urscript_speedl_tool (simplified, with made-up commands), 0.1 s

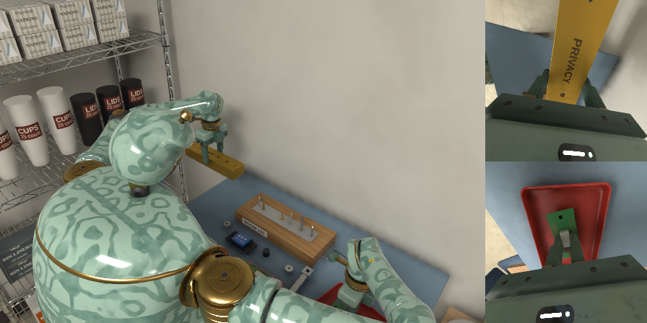R 267 827 549, -1 100 -1, 67 1 74, 15. L -115 691 1090, 0 100 1, 67 0 74, 60. Base. Camera 1714, -1 55 84, 100 1 0

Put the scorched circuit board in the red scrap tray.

right: speedl(in_tool([0.000, -0.003, 0.050, 0.00, 0.00, 0.00]), a=5)
right: rq_move(233)
left: speedl(in_tool([0.000, 0.000, 0.000, 0.00, 0.00, 0.00]), a=5)
left: rq_move(140)
set_base([0.000, 0.000, 0.00])
